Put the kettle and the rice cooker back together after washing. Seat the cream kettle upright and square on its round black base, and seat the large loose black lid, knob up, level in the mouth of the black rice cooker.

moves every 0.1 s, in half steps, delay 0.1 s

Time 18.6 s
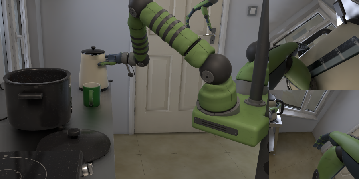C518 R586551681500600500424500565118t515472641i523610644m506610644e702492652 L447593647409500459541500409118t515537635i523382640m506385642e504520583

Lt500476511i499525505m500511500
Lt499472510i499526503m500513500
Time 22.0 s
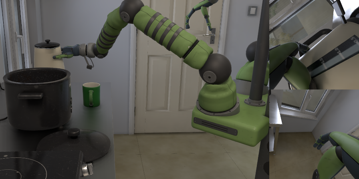C518 R586551681500600500424500565118t515472641i523610644m506610644e702492652 L396581624422500437563500422118t517524642i525387643m508388644e495524571

hold
hold
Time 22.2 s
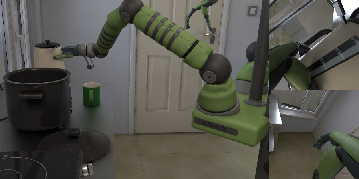C518 R586551681500600500424500565118t515472641i523610644m506610644e702492652 L396581624422500437563500422118t517525642i525388643m508389644e495524572

hold
hold
L502506498500500504500
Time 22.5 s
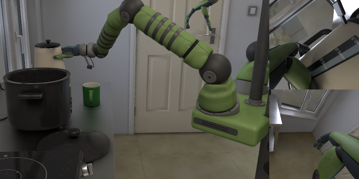C518 R586551681500600500424500565118t515472641i523610644m506610644e702492652 L396581624422500437563500422118t517525642i525388643m508389644e495524572

L502516498497500506500
L502528500497500506500
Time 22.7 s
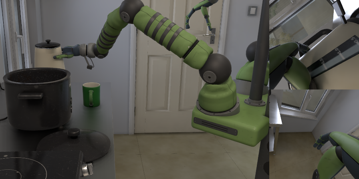C518 R586551681500600500424500565118t515472641i523610644m506610644e702492652 L396582624422499437563500422118t517525642i525388643m508389644e495524572

L500530500
L502528500500500504500e487528510
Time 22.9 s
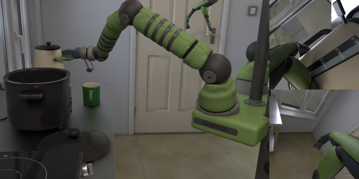C518 R586551681500600500424500565118t515472641i523610644m506610644e702492652 L396585624422497437563500422118t517525642i525388643m508389644e495526573

L502528498
L502518498
